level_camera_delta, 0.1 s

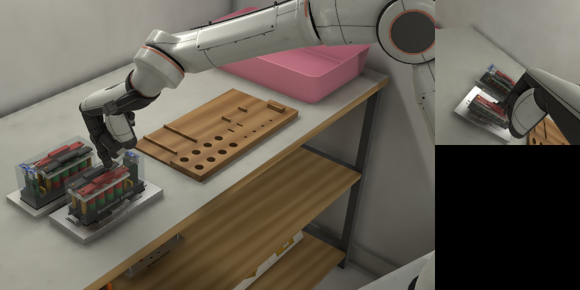R -193 703 1037, -1 100 1, -77 -2 64, 0, tips 30 62 114, 25 64 175, 9 62 106, -15 57 94, -31 55 85. Camera 1604, 2 54 84, 100 -4 0

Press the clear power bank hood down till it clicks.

R506527496499500496500t500501500i498511504m499501500r500500500l500500500
